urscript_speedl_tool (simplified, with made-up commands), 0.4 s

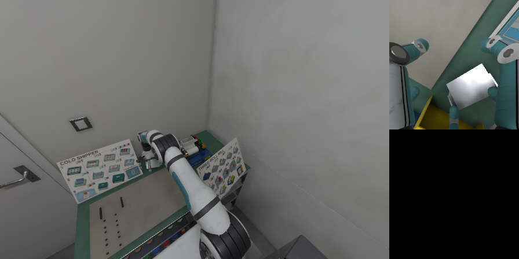R -330 815 636, 3 99 -13, -22 14 97, 126, tips 0 -71 147, 68 -22 146, 41 57 147, -42 57 147, -67 -22 146. Base. Camera 905, 0 60 80, 100 0 0

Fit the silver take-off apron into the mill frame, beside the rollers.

speedl(in_tool([0.002, 0.009, 0.058, 0.02, 0.00, 0.00]), a=5)
rq_move(52)
set_thumb([0.000, 0.000, 0.000])
set_index([0.000, 0.000, 0.000])
set_middle([0.000, 0.000, 0.000])
set_ring([0.000, 0.000, 0.000])
set_little([0.000, 0.000, 0.000])
set_base([0.000, 0.000, 0.000])
